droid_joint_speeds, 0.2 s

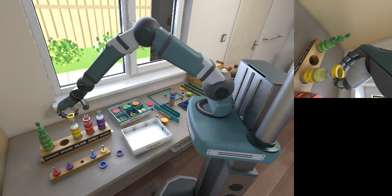R joints 2 51 85 2 -30, 751 -27 1012, 14 -30 -94, 93 36 3, 32, tips 15 23 124, 21 71 125, 4 70 125. Torso joints 768. Base. Camera 281 555 1518, 9 -84 -53, -99 -11 2

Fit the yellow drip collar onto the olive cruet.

[-0.01, 0.08, 0.05, -0.19, -0.19, 0.82, 0.000, 0.000, 0.000, 0.000, 0.000, 0.000, 0.000, 0.000, 0.000, 0.000, 0.000, 0.000, 0.00]
